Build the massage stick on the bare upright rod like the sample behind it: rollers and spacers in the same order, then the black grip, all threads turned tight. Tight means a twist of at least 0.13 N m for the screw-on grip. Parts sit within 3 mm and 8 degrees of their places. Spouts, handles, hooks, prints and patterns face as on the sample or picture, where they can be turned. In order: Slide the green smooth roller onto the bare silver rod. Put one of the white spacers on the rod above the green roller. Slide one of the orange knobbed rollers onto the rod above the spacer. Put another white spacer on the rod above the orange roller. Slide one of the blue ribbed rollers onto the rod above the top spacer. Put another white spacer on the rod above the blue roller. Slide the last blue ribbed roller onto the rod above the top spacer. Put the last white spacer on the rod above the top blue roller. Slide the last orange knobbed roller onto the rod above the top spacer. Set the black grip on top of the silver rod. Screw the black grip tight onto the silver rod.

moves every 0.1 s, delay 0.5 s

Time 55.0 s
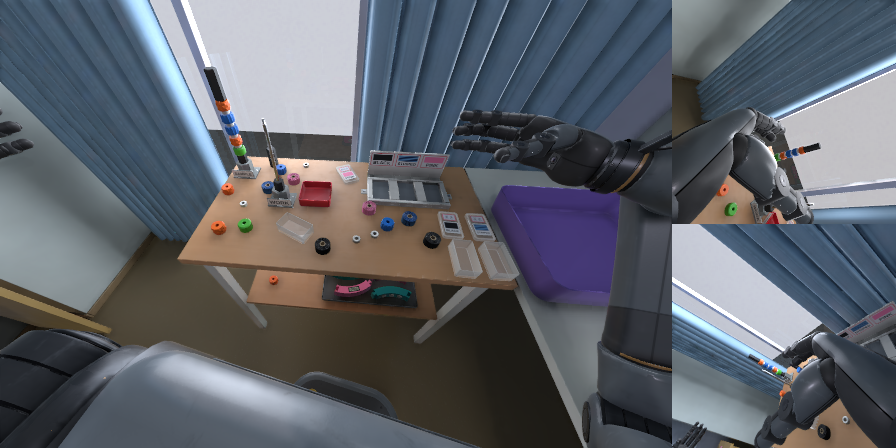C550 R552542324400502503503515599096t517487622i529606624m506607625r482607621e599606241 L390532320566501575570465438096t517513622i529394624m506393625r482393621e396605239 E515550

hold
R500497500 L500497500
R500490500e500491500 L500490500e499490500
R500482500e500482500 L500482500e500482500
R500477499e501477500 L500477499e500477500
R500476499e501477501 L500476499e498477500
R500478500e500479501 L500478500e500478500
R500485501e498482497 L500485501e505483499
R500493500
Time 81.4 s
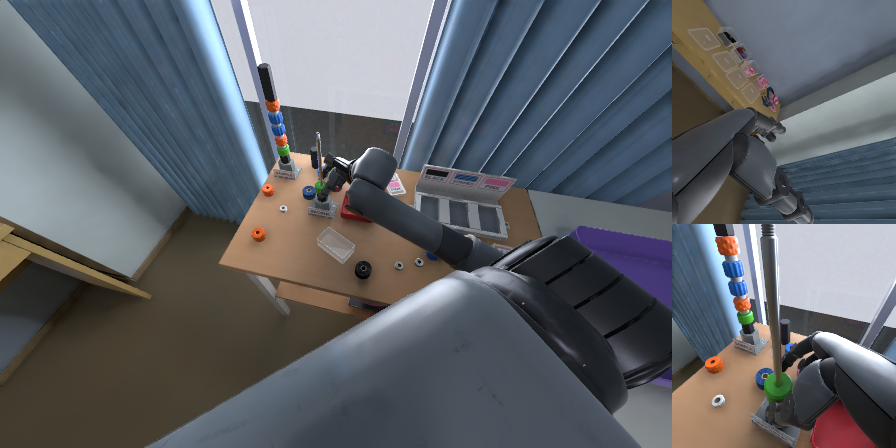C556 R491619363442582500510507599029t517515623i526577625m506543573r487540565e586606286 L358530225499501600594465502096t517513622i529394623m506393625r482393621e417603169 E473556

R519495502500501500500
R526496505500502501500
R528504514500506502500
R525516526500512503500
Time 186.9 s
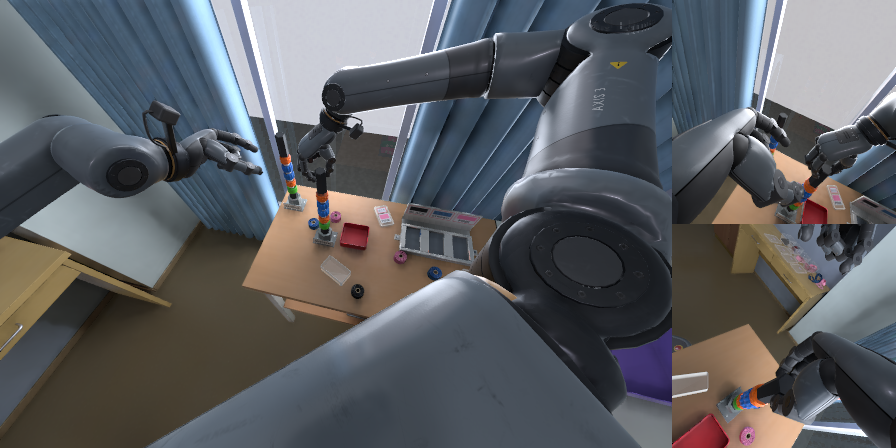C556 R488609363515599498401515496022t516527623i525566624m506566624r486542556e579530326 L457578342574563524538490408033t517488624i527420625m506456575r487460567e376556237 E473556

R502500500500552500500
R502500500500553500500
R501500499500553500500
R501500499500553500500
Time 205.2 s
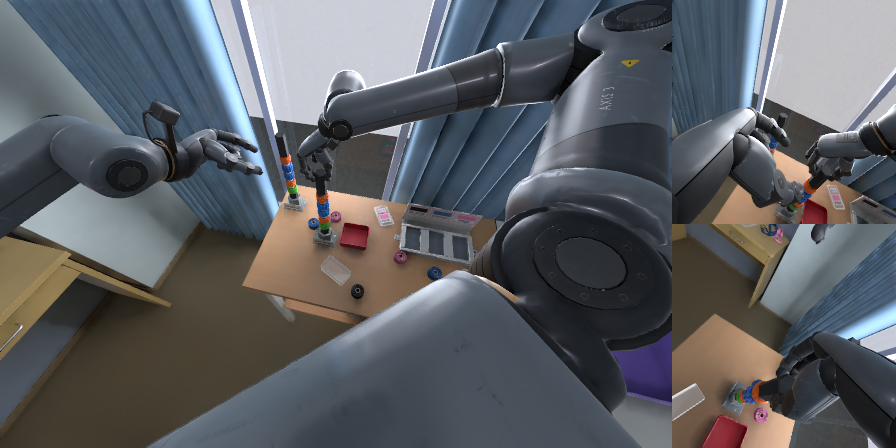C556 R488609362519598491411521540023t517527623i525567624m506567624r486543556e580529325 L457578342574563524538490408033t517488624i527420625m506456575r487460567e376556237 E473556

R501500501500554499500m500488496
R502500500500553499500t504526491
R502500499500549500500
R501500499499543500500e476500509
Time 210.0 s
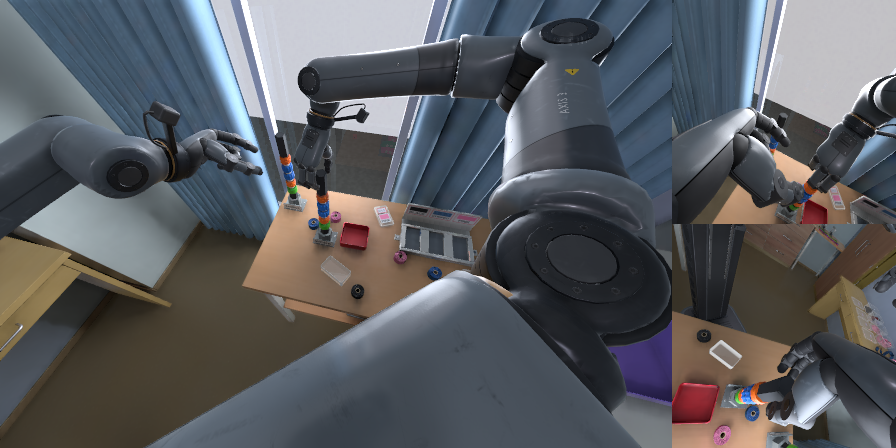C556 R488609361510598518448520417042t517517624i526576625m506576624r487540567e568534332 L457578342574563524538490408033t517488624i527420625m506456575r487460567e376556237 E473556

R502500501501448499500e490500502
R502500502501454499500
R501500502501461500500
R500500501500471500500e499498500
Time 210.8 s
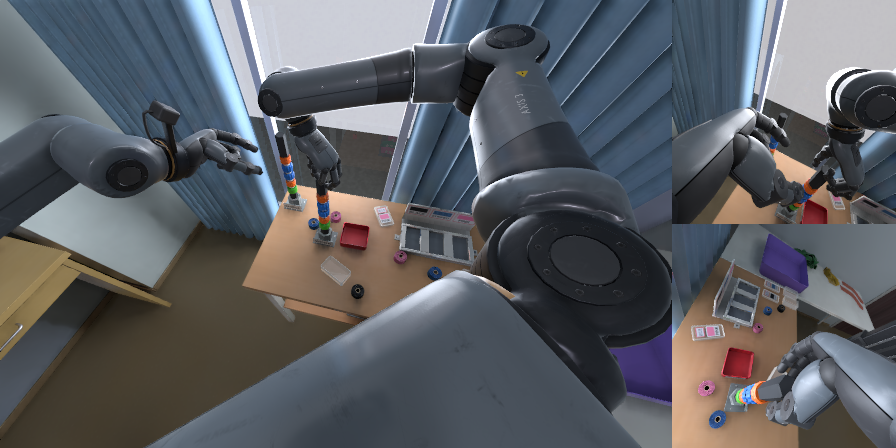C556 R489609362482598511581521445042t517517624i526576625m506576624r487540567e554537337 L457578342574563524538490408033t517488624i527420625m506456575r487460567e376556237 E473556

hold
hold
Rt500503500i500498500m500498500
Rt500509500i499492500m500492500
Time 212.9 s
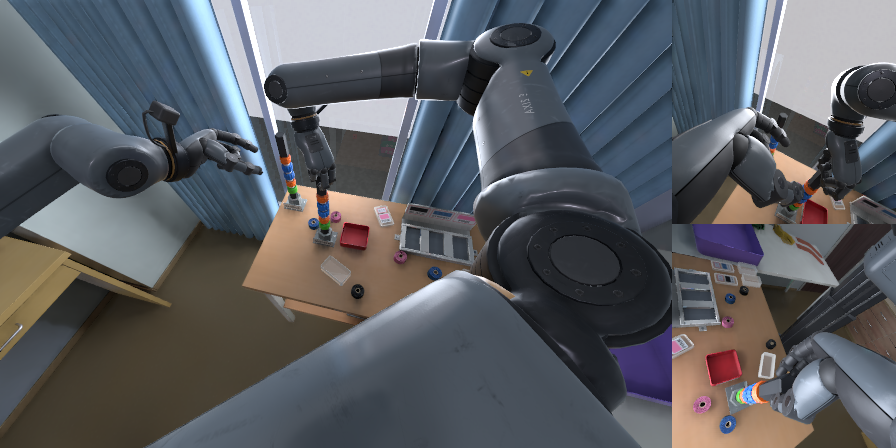C556 R488610361494598520524521405023t517528623i525568624m506568624r487541558e557536336 L457578342574563524538490408033t517488624i527420625m506456575r487460567e376556237 E473556

R499500500501553500500m500490496e524489488
R499500501500553500500
R499500502500552500500
R499500502501551500500
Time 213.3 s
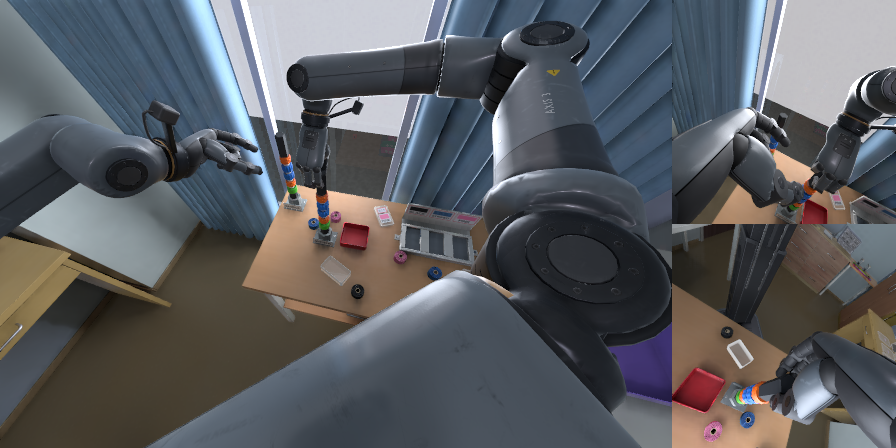C556 R488609361509598519457521412023t517528623i525567625m506567624r487542557e563535334 L457578342574563524538490408033t517488624i527420625m506456575r487460567e376556237 E473556

R500500501501549500500e513490490
R500500501500548500500
R500500501500549500500
R500500501500549500500
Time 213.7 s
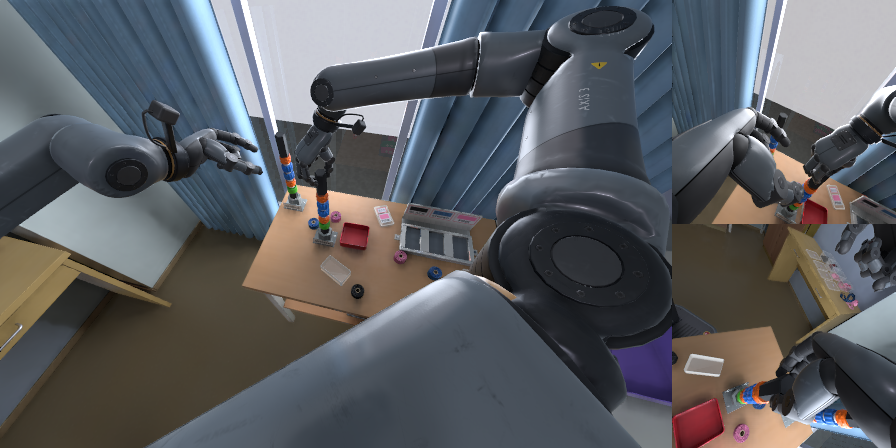C556 R488609362521598504405521479023t517527623i525567625m506567624r486543556e575531328 L457578342574563524538490408033t517488624i527420625m506456575r487460567e376556237 E473556

R501500502501549500500
R501500502501551500500e493501505
R501500501500554500500
R501500501500554500500
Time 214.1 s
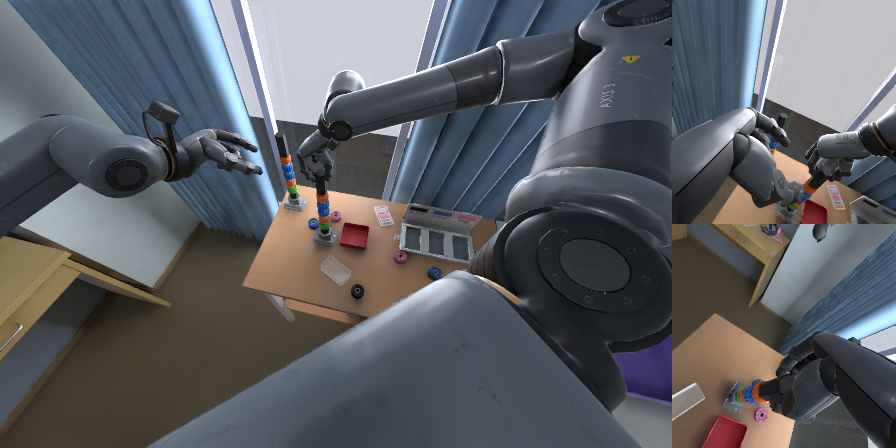C556 R488610362519598491411521540023t517527623i525567625m506567624r486543556e579528325 L457578342574563524538490408033t517488624i527420625m506456575r487460567e376556237 E473556

R502500501500553500500e478499511
R502499500500554500500
R502499500499550500500
R501500499499543500500
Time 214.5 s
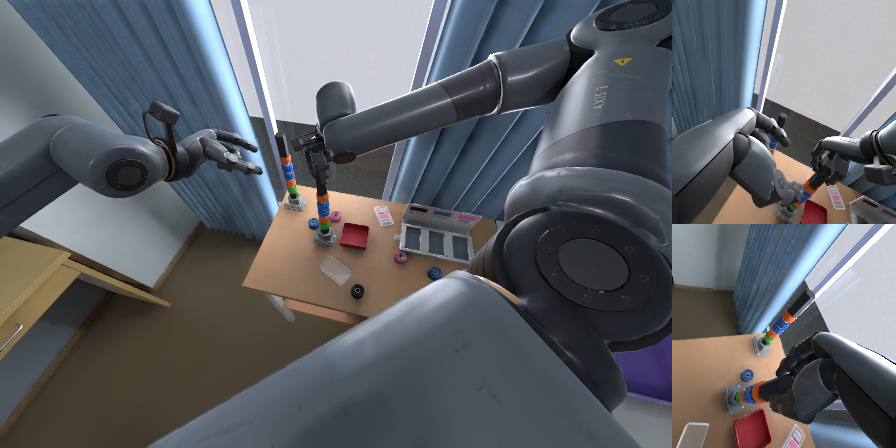C556 R488610362508598481463521590023t517527623i525567625m506567624r486543556e579529326 L457578342574563524538490408033t517488624i527420625m506456575r487460567e376556237 E473556

R501499499500534500500
R501499499500524499500e486497504
R500499499499514500500
R500499499499506500500
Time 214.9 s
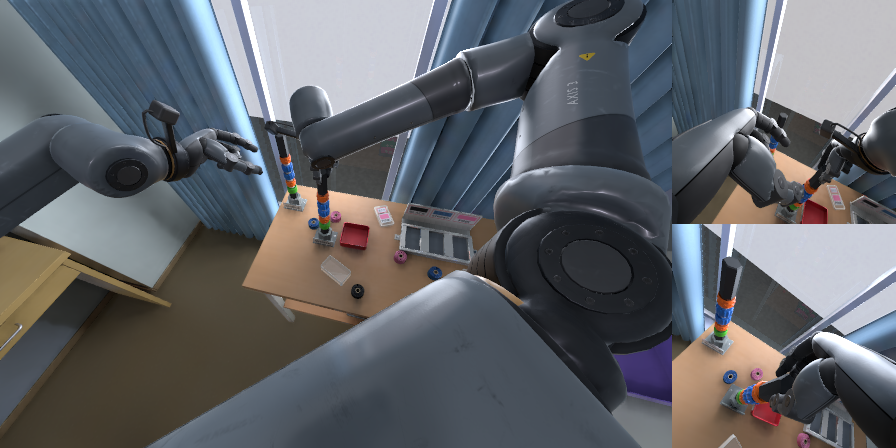C556 R488609362489598482547521586023t517527623i525567625m506567624r486543556e568529331 L457578342574563524538490408033t517488624i527420625m506456575r487460567e376555237 E473556

hold
R500499500500500500500
hold
Rt502511497i500494498m500495498
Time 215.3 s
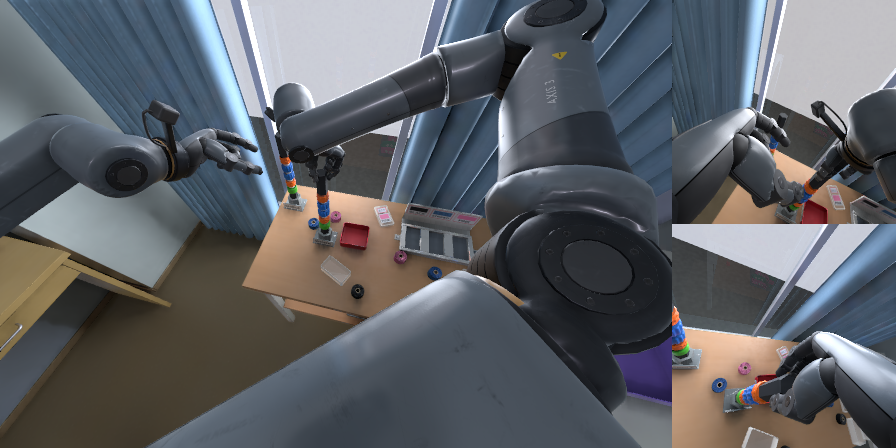C556 R488610362484598487574521563023t517528623i525567625m506567624r486543556e563530333 L457578342574563524538490408033t517488624i527420625m506456575r487460567e376556237 E473556

Rt500499500i500499500m500499500
Ri500501500m500501500
Rt500499500i500502500m500502500
Rt500499500i500502500m500502500
Rt500498500i500503500m500503500
Rt500492500i501507500m500507500r500499504
Rt500493500m500506500r500499505
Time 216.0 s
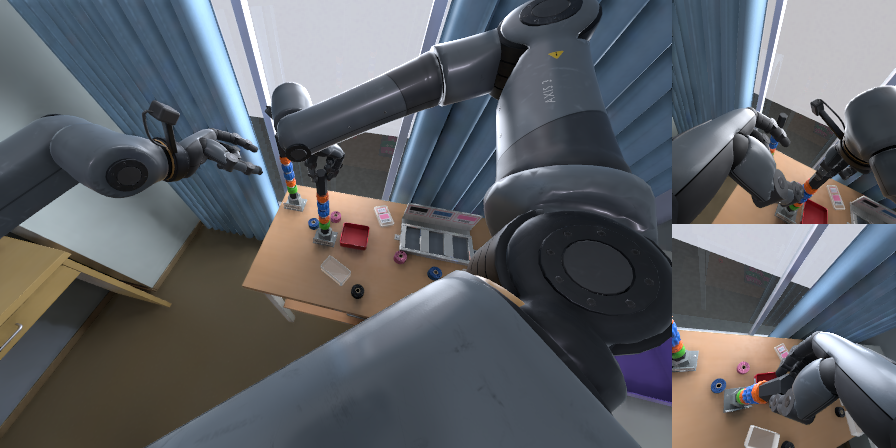C556 R488610362484598487576521561025t517526623i525568625m506568624r486543556e561530334 L457578342574563524538490408033t517488624i527420625m506456575r487460567e376556237 E473556

Rm500503500r500499505
Ri500501500r500499505
R500500500500496500500r500499505
R500500500500490500500
R500500500500480500500r500500502
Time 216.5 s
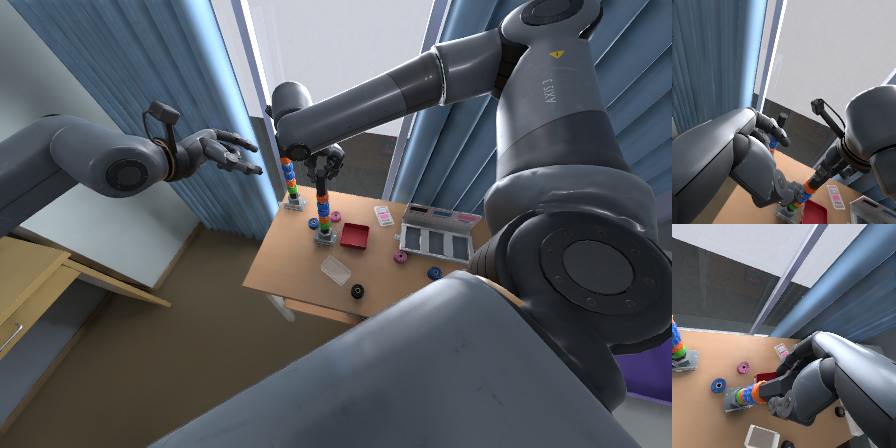C556 R488609362483598487576521561034t517522624i526573625m506573624r487542557e561529334 L457578342574563524538490408033t517488624i527420625m506456575r487460567e376556237 E473556

R499500500500468500500
R499500500500458500500
R499500500500451500500e524498490
R498500500500448501500
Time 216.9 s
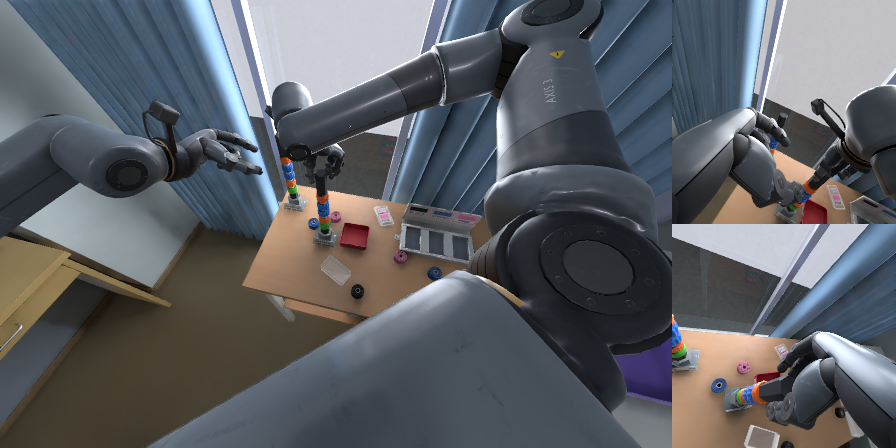C556 R488609362484598486575521563042t516517624i526576625m506576624r487541564e562529333 L457578342574563524538490408033t517488624i527420625m506456575r487460567e376556237 E473556

R498500499500448501500
R498500499500447500500
R498499499500447500500e515495490
R498499499500447501500
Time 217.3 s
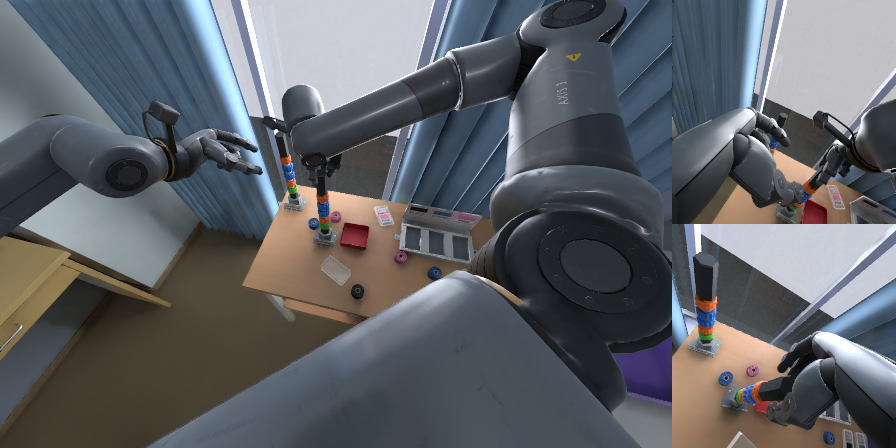C556 R488610362492598481540521589042t516517624i526576625m506576624r487541566e568530331 L457578342574563524538490408033t517488624i527420625m506456575r487460567e376556237 E473556

R499499499500450501500
R500500498500452500500
R500500498500452500500
R499500498500451500500
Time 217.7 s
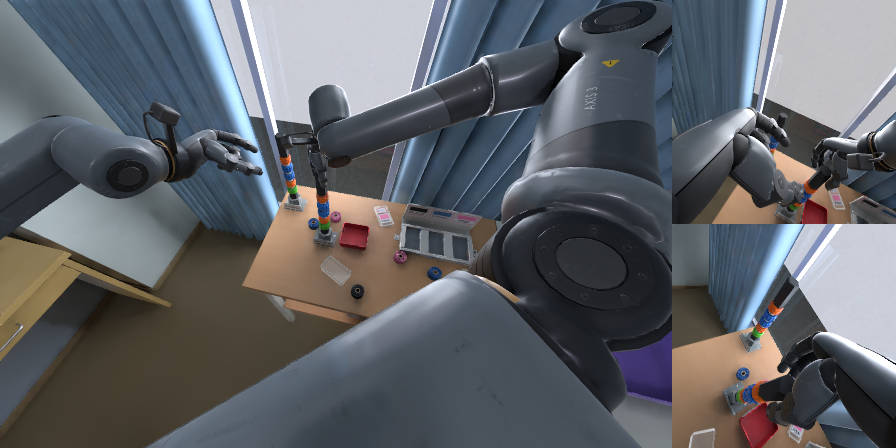C556 R488610362508598480465521591042t516517624i526576625m506576624r487541566e578530327 L457578342574563524538490408033t517488624i527420625m506456575r487460567e376556237 E473556

R500500499500451500500
R500499498500449500500e482505511
R501500498500448499500
R501499498500447499500
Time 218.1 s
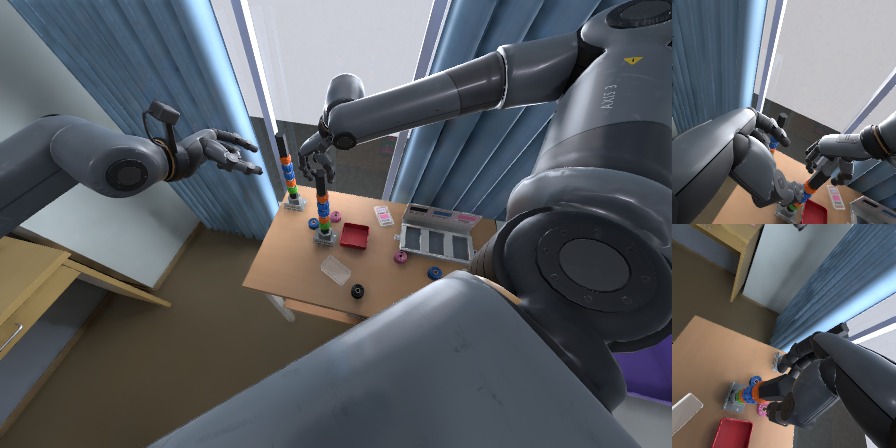C556 R488610362520598493408521534042t516517624i526576625m506576624r487541566e579528325 L457578342574563524538490408033t517488624i527420625m506456575r487460567e376556237 E473556

R502500498500447500500
R502500499500446500500e475507511
R503500500500446499500
R503500500500446499500
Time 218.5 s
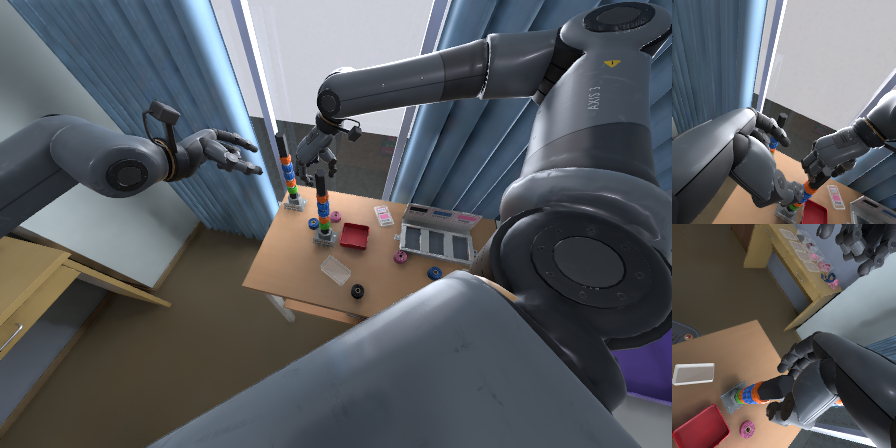C556 R488610361519598507406521471042t516517624i526576625m506576624r487541566e575530328 L457578342574563524538490408033t517488624i527420625m506456575r487460567e376556237 E473556

R502501500500448499500e479505506
R502500501501447499500
R502499502501447499500e487499502
R502500501501447500500
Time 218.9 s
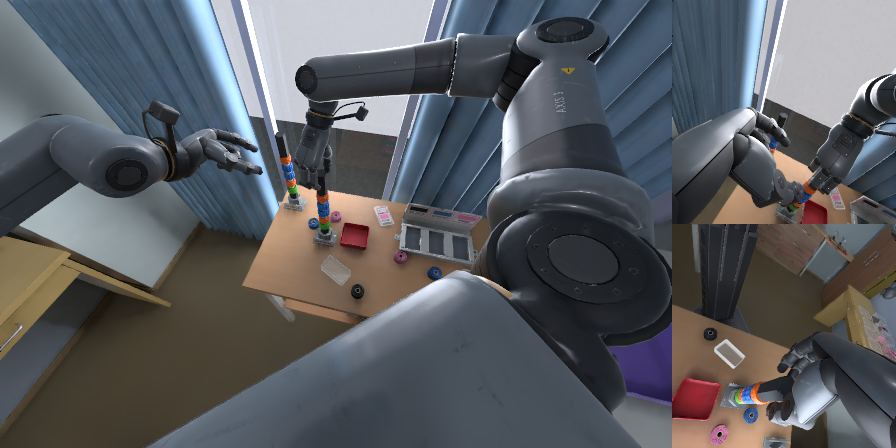C556 R488610361506598520465521409042t516517624i526576625m506576624r487541566e563535334 L457578342574563524538490408033t517488624i527420625m506456575r487460567e376556237 E473556

R501500501501454500500
R501500501500462499500e497497500
R501500501500472499500
R500500501500481500500
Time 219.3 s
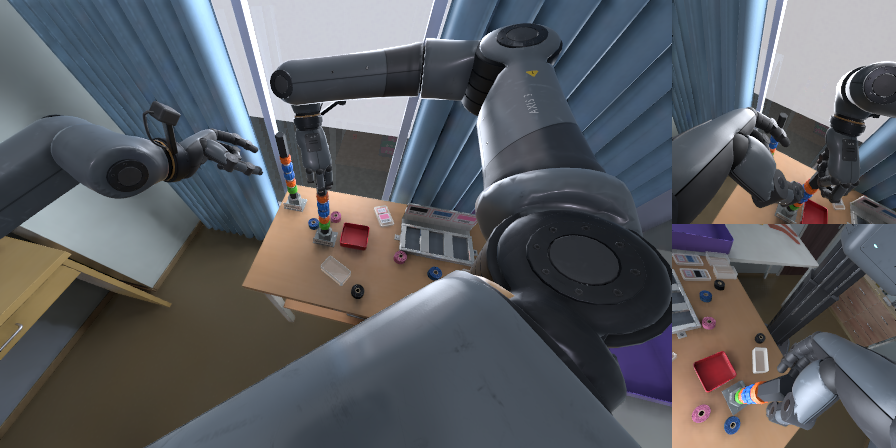C556 R489610361490598519541521411042t516517624i526576625m506576624r487541566e556537336 L457578342574563524538490408033t517488624i527420625m506456575r487460567e376556237 E473556

R500500501500490500500
hold
hold
R500500499t500503500i500497500m500498500
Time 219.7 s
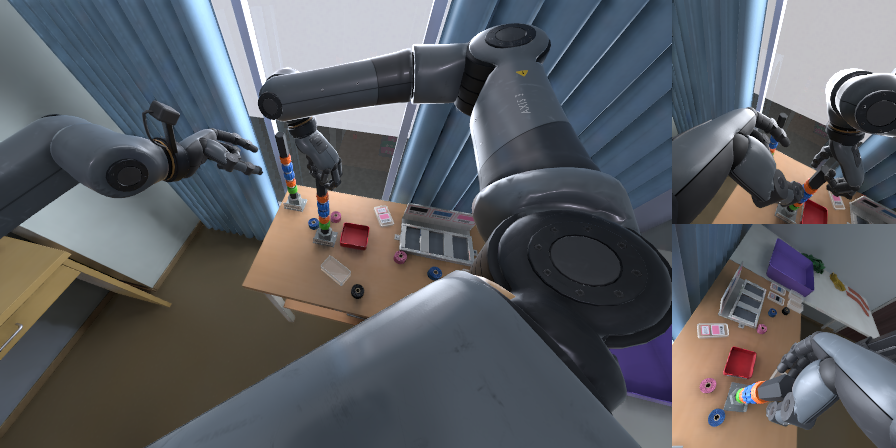C556 R489610362481598509586521454042t516517624i526576625m506576624r487541566e554536337 L457578342574563524538490408033t517488624i527420625m506456575r487460567e376556237 E473556

Rt500509500i499491500m500492500
Rt500506500i499494500m500494500
Rt501510498i500495499m500496499r500500499
Rt500501500i500497500m500499500r500500501
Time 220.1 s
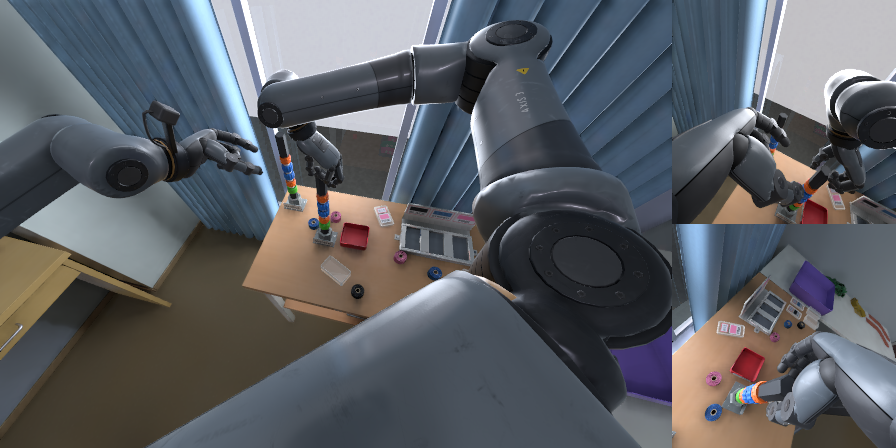C556 R489610362480598507591521466042t516517624i526576625m506576624r487541566e554536336 L457578342574563524538490408033t517488624i527420625m506456575r487460567e376556237 E473556

Rt500498500m500496500
Ri500501500
Rm500496500
Rt501516497i499492498m500495498r500500498
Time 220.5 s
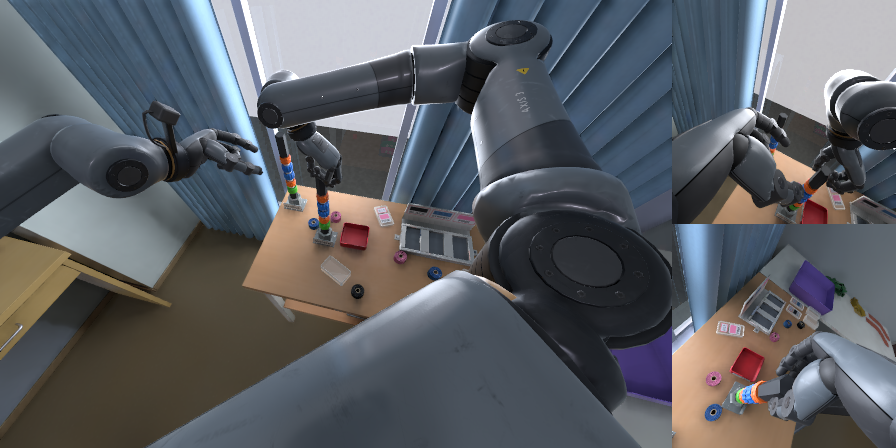C556 R489610362480598507591521465027t517526623i526569625m506569624r487541566e554536336 L457578342574563524538490408033t517488624i527420625m506456575r487460567e376556237 E473556

Rt503528492i499485496m500490495r500500497
R500500500500501500500t502519495i499489498m500492497r500500497
R500500500500506500500t502519494i499489497m500491496r500500497
R500500499500513500500t502522493i499488497m500490496r500500497
R500500499501524500500r500500497
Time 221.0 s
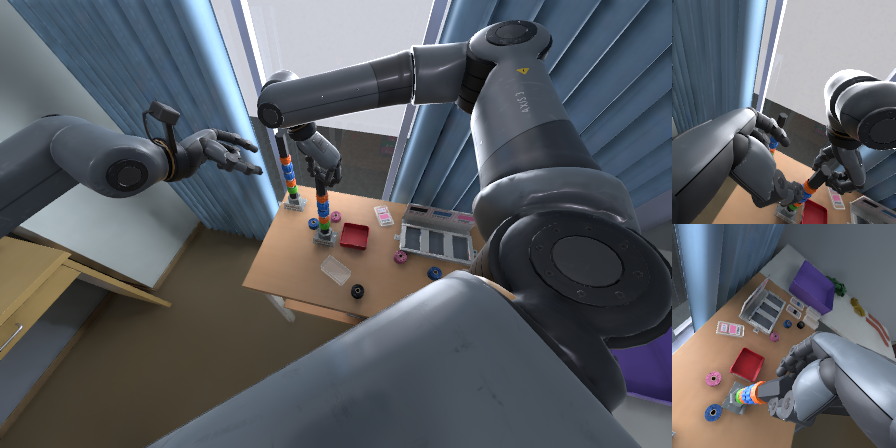C556 R489610362480598507591521465028t517523623i526569625m506566624r487541567e554536336 L457578342574563524538490408033t517488624i527420625m506456575r487460567e376556237 E473556

R499500499501535500500r500500497e500500500
R499500499500542501500t504520494i499489497r500500497
R499500499500546501500t504519494i499490497m500491496
R499500499500549501500t504520494r500501498e510498498
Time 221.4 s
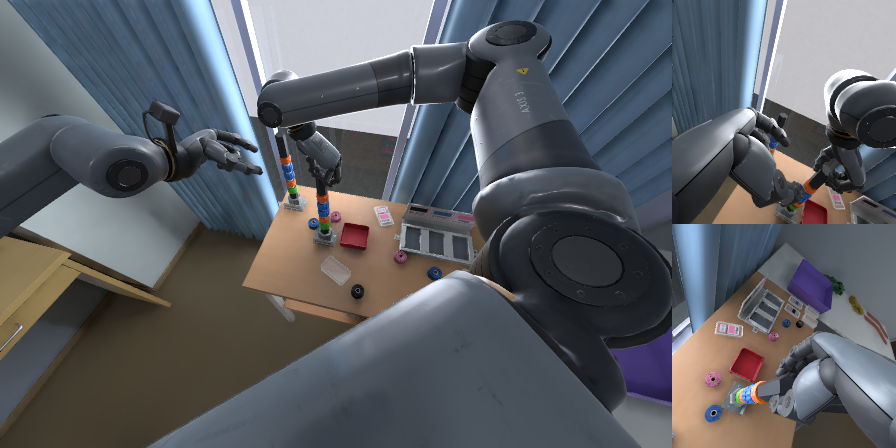C556 R489610362480598508590521462023t516526623i525567625m506566624r487541564e554536337 L457578342574563524538490408033t517488624i527420625m506456575r487460567e376556237 E473556

R498500499500549501500t504522493i499489496m500490496r500501498
R498500499500549501500t504525492i499487496m500489496
R499500500500549500500t504526491r500501499e519495494
R499500500500548500500m500488495
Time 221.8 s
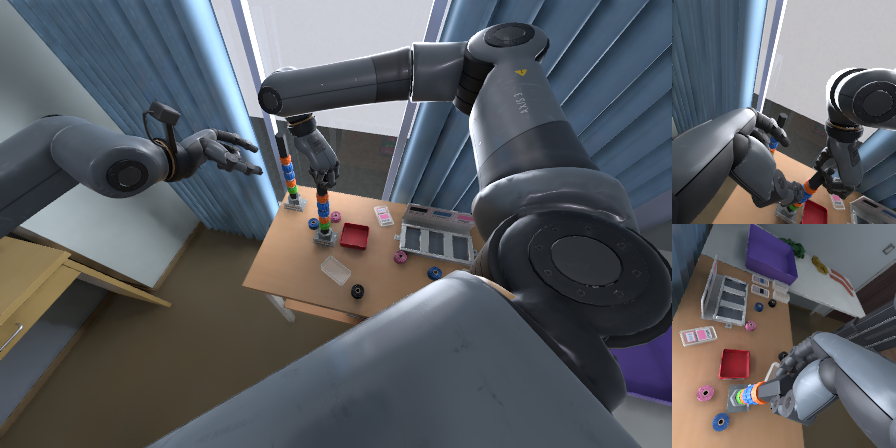C556 R489610362486598516562521425023t515526623i525566624m506566624r487541560e554537337 L457578342574563524538490408033t517488624i527420625m506456575r487460567e376556237 E473556

R498500500500549500500i499486496
R499500501500549501500e523491490
R499500501501548500500
R499500501501549500500
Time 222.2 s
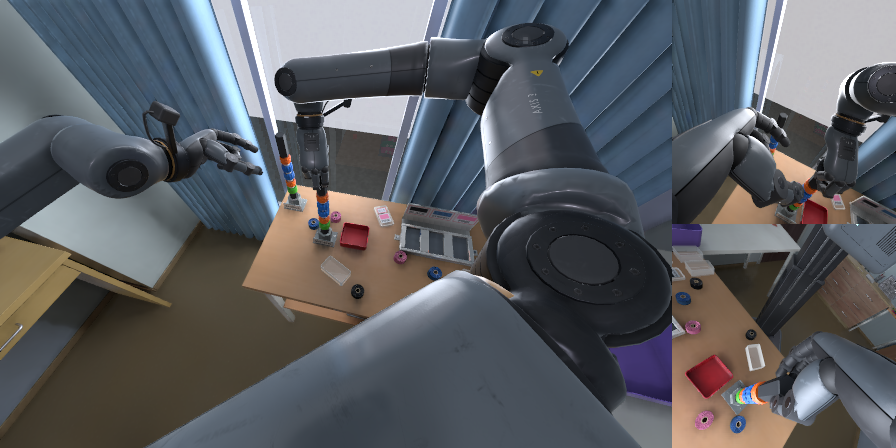C556 R488610361502598521486521403023t516526623i525566624m506566624r487542557e562535335 L457578342574563524538490408033t517488624i527420625m506456575r487460567e376556237 E473556

R499500501501548500500
R500500501500543500500e514490490
R500500501500536500500t504524492i499487496m500489496
R500500501501530500500
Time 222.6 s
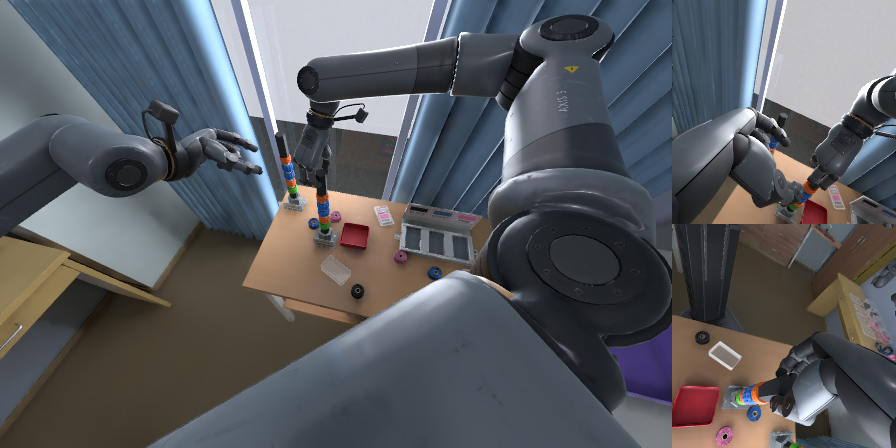C556 R488609361514598514431520431023t516527623i525566624m506566624r486542557e569533332 L457578342574563524538490408033t517488624i527420625m506456575r487460567e376555237 E473556

R500500500501525500500t504521494i499489497m500490497
R500500500500519500500t504519494m500491497
R500500500500514500500t504516496i499491498m500493498
R500500500500508500500
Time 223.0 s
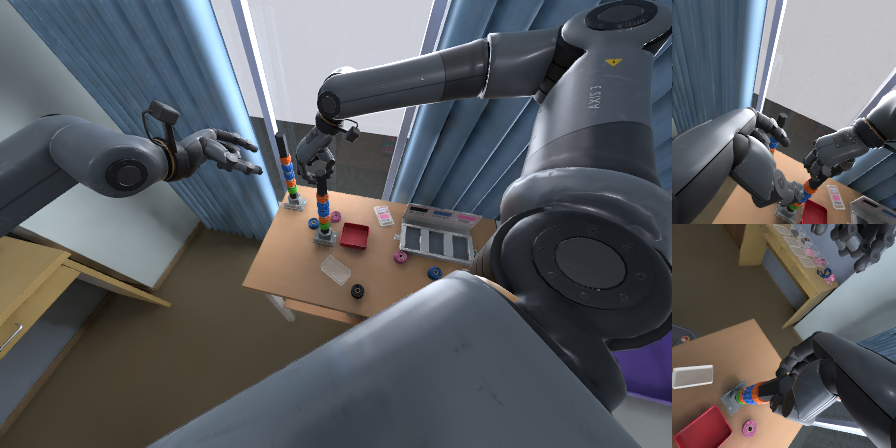C556 R488610362521598501402521492023t516527623i525566624m506566624r486542557e576529327 L457578342574563524538490408033t517488624i527420625m506456575r487460567e376556237 E473556

R500500500t503516496
Rt502516496
hold
R500500500500501499500
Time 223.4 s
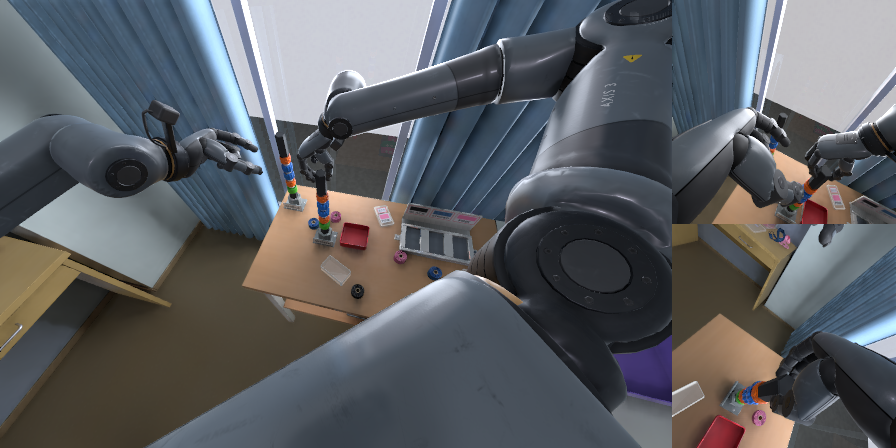C556 R488609362519598494407520532023t516527623i525566624m506566624r486542557e580528325 L457578342574563524538490408033t517488624i527420625m506456575r487460567e376556237 E473556

R500500500500508499500
R500500501500517500500
R501500501500526500500
R501500501500531500500e499498500
R501500500500530500500
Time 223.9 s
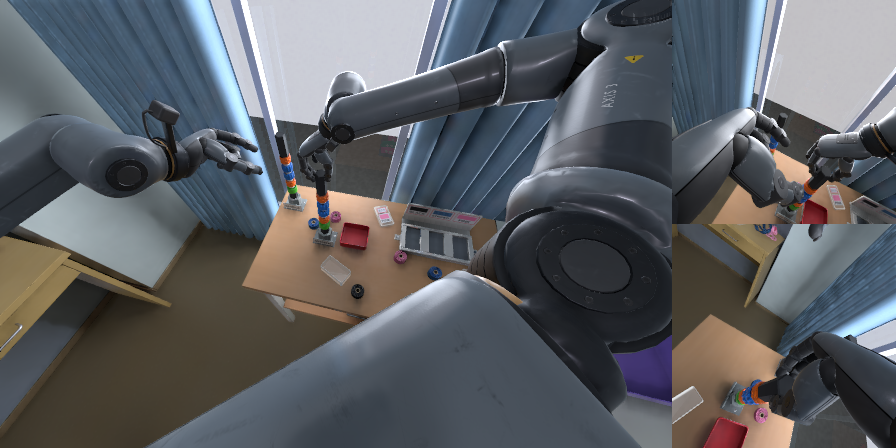C556 R488609362519598493409520536023t517526623i525566625m506566624r486542557e580528325 L457578342574563524538490408033t517488624i527420625m506456575r487460567e376556237 E473556

R500500500500526500500t503517495
R500500500500520500500
R500500500500514500500
R500500500500508500500
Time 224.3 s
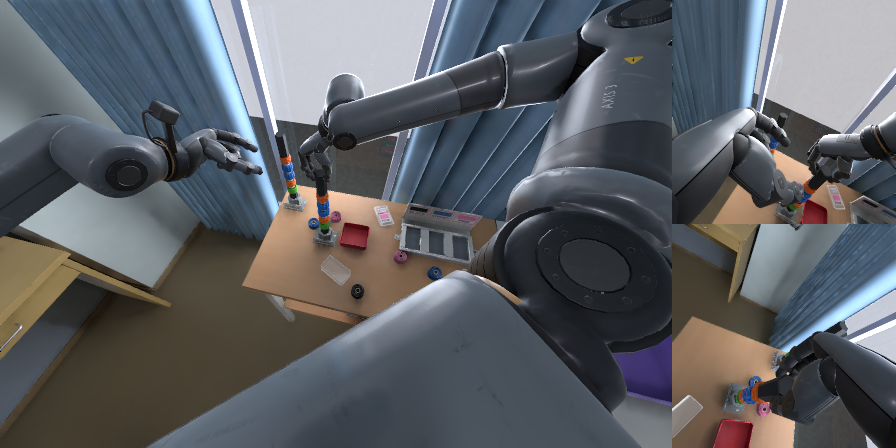C556 R488609362516598487423520561023t516526623i525566625m506566624r486542557e580528325 L457578342574563524538490408033t517488624i527420625m506456575r487460567e376555237 E473556

hold
hold
R500500500499508499500
R501500500499517500500
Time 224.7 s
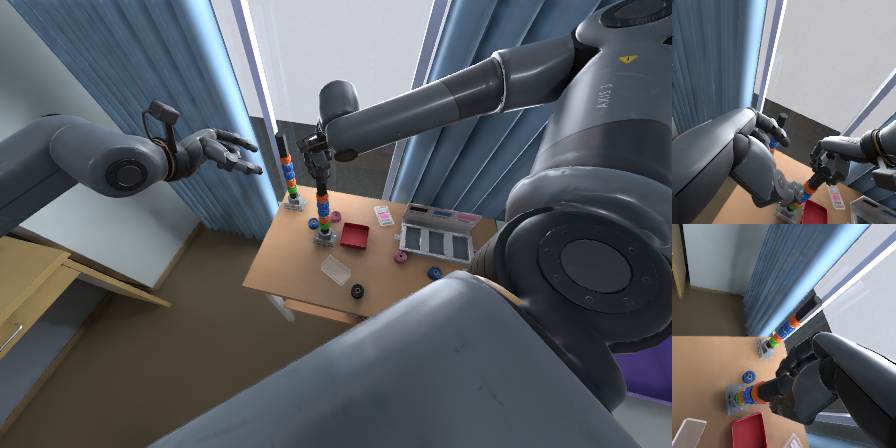C556 R488609362510598483449520584023t516526623i525566625m506566624r486542557e579528325 L457578342574563524538490408033t517488624i527420625m506456575r487460567e376556237 E473556

R501500500500526500500
R501500500500531500500e486500507
R501500500500530500500t503519495i499489497m500492497
R501500500500527500500t504521493i499488496m500491496
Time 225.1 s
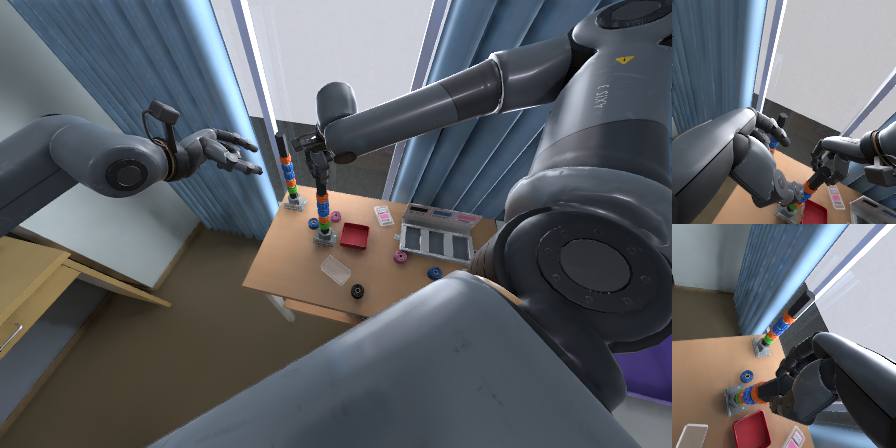C556 R488609362509598482453520586023t516526623i525566625m506566624r486542557e579528326 L457578342574563524538490408033t517488624i527420625m506456575r487460567e376556237 E473556

R500500500499520499500t504523493
R500500500499514499500
R500500500500507500500t503520494i499489497m500492497
Rt503516496i499491498m500494498
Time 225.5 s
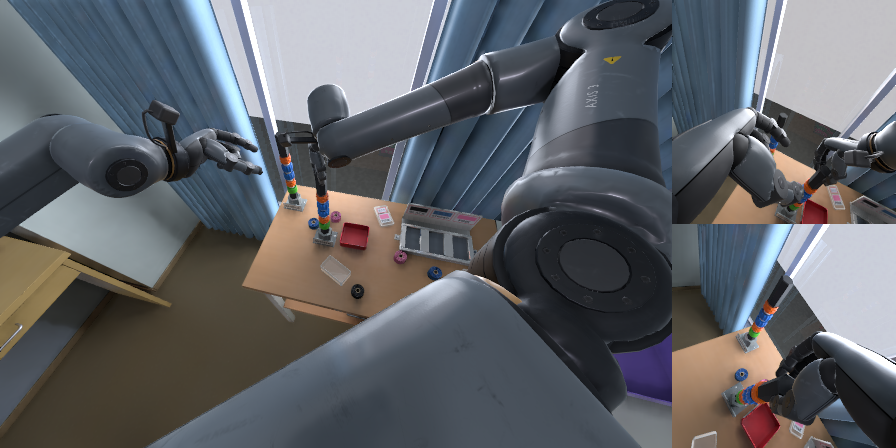C556 R488610362501598480492520598023t516526623i525566625m506566624r486542557e574529328 L457578342574563524538490408033t517488624i527420625m506456575r487460567e376556237 E473556

hold
hold
R500500500500509500500
R501500500500518500500e489499504
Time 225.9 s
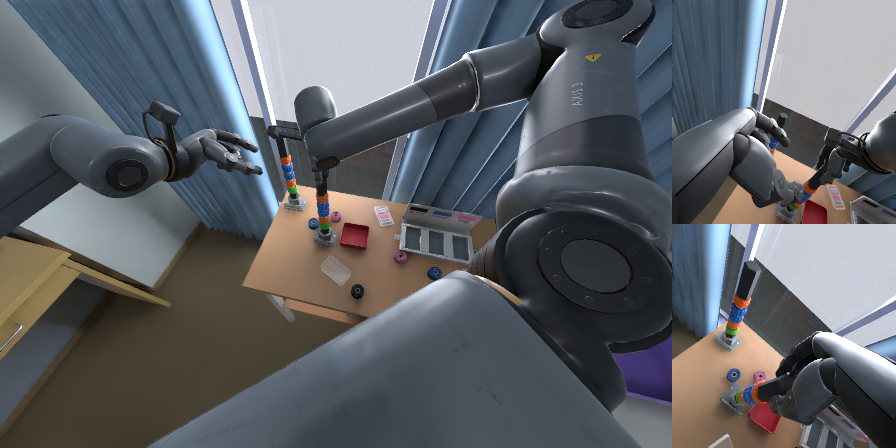C556 R488610362496598480518521596023t516526623i525566624m506566624r486542557e571529330 L457578342574563524538490408033t517488624i527420625m506456575r487460567e376556237 E473556

R501500500499526500500
R501500500499531500500
R501500499500530500500
R501500499500526500500t503518495i499490497e486498504
